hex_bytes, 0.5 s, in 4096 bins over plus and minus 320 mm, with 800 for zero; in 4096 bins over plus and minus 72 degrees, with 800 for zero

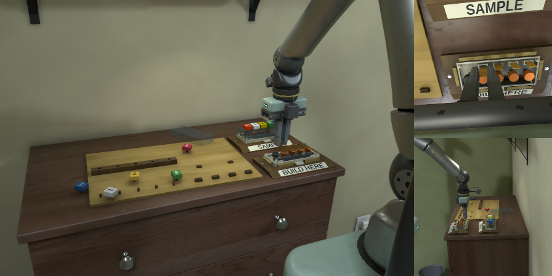R 209 371 889, 1 100 1, 93 -1 38, 11. Base. Camera 433, 1 38 92, 100 -2 0

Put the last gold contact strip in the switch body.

800801844800800800EAF800800800
